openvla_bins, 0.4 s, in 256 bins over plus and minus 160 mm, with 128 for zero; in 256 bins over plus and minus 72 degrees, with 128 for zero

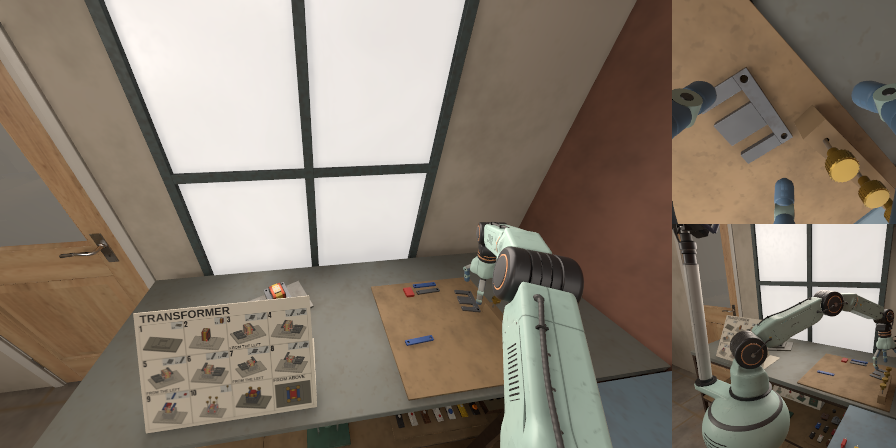R 545 241 835, 20 84 50, 39 40 -83, 108, tips 0 -62 146, 54 31 146, -54 31 147. Base. Camera 734, 0 -85 -53

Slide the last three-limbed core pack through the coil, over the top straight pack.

127 148 141 128 129 127 195 128 128 128 128 128 128 128 128 128 128 128 128
